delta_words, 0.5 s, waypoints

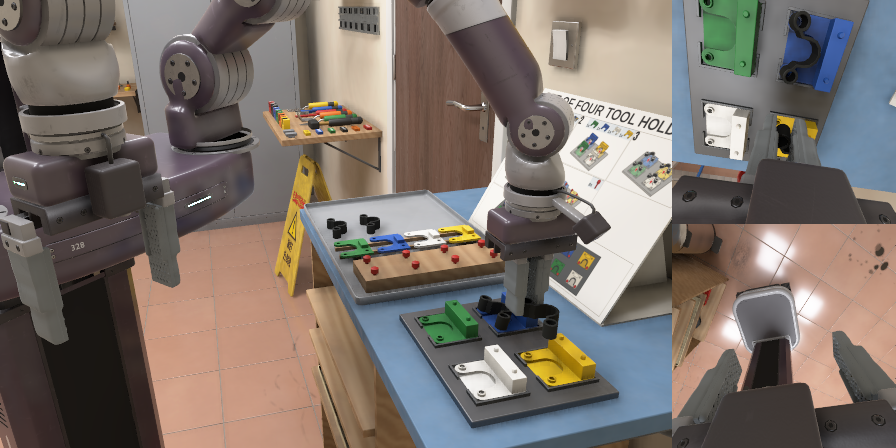R -190 215 408, 0 100 0, -59 0 -81, 94. L 223 364 635, 0 100 1, 97 0 24, 16. Base. Camera 444, -2 37 93, 100 4 0

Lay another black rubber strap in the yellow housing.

R away 1 tipaway 0 L right 2 down 36 near 19 tipnear 1 close 1 B500500500
